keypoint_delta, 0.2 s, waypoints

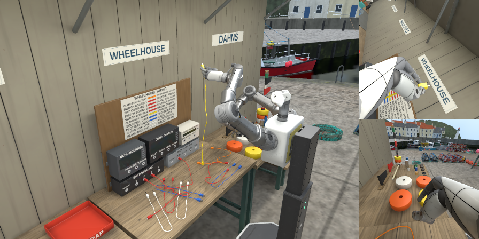R 460 990 1988, -23 85 47, 90 0 44, 16, tips 15 28 134, 17 74 135, 6 47 79, -11 43 71. L 149 319 1642, -46 -21 86, 88 0 47, 1, tips 17 -39 133, 17 -63 135, 7 -48 67, -11 -46 60. Base. Camera 1168, -1 38 92, 100 3 0

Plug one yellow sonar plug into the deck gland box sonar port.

R464515476525499521540499503t500500500i500500500m500500500r500500500 L504499469473500486483500487t499465482i508539477m500500500r500501500 B500500500
